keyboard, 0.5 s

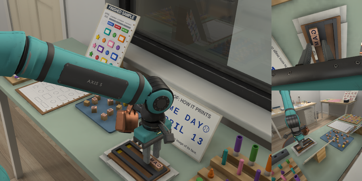R 61 742 814, 0 100 0, -76 0 -66, 29. Camera 1536, 1 53 85, 100 -2 0

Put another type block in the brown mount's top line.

> a28 r26 w74 e16
